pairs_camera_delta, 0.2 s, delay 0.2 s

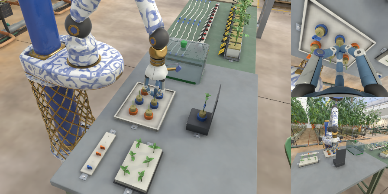R 41 -20 1003, -3 76 64, -35 59 -72, 3, tips 0 -8 146, 9 6 147, -8 5 146. Base. Camera 719, 3 -76 -65

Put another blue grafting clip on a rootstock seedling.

position x=+0 y=-3 z=-3 grip=-3 thumb thumb_x=+0 thumb_y=+4 thumb_z=-2 index index_x=-5 index_y=-3 index_z=-3 middle middle_x=+6 middle_y=-3 middle_z=-3 | base forward=+0 left=+0 turn_left=+0.0
